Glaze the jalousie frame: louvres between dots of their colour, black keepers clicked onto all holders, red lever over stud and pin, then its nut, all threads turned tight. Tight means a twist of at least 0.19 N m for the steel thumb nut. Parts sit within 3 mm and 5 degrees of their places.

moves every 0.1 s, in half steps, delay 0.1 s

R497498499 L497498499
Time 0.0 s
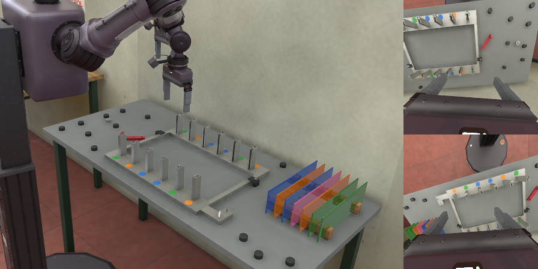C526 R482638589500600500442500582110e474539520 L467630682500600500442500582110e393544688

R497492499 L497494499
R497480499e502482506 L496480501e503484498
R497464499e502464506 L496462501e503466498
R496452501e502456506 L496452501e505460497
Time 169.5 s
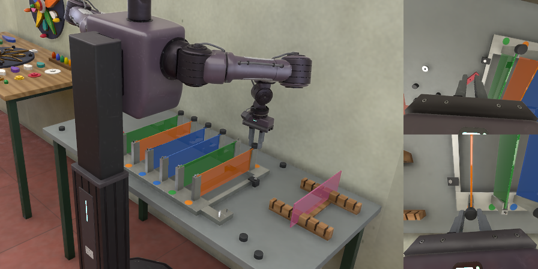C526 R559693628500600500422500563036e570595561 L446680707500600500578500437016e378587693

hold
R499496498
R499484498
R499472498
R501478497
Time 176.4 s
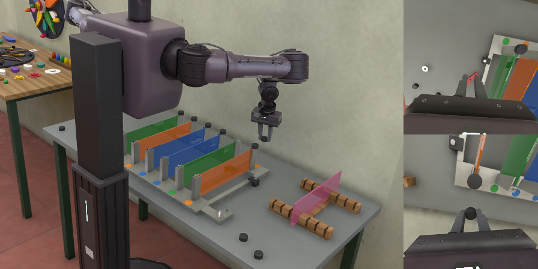C526 R568691643507599513411501545026e569594566 L446680707500600500578500437016e378587693

R420474498501488502500e496490512
R424490497500488500500
R433506496500490500500
R447516496500492500500
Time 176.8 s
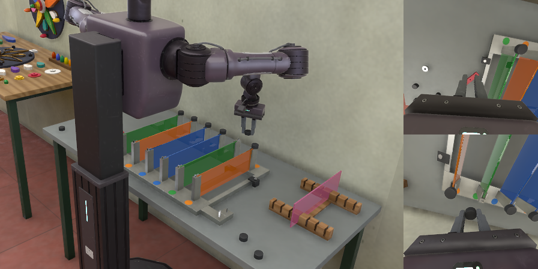C526 R551686643506599513407501536026e568590568 L446680707500600500578500437016e378587693

R465516497501494502500
R479510497501496502500
R491504497
hold
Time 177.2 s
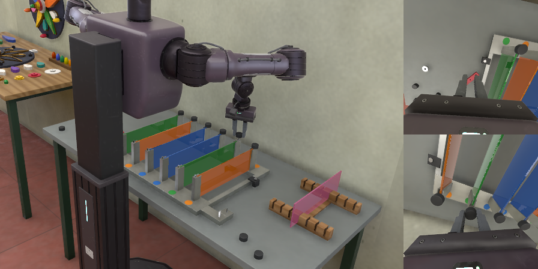C526 R544689643505599513405500533026e568592571 L446680707500600500578500437016e378587693

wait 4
R501502497
R501508497
R498512497
R498512497
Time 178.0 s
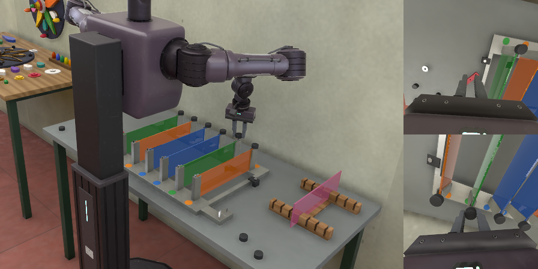C526 R544690643504599513406500533026e568593571 L446680707500600500578500437016e378587693

R501508497
hold
hold
hold
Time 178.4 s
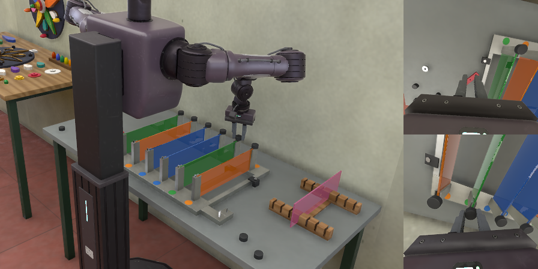C526 R544692643505599513406500533026e567594571 L446680707500600500578500437016e378587693

R499502496
R501504497500500500510
R501502497500500500509
hold
hold
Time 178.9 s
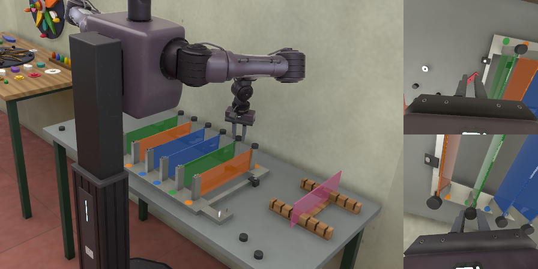C526 R544693643505599513406500533026e567594571 L446680707500600500578500437016e378587693

R499496498497500499500
R501486497486500504500
R501476497475500509500
R499480498480500506500
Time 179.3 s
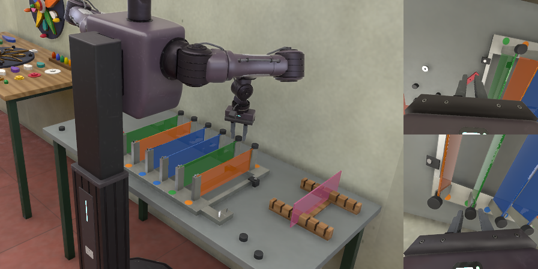C526 R544692643503600509405500533035e567594574 L446680707500600500578500437016e378587693

hold
R499498496
R501498494500500500481
hold
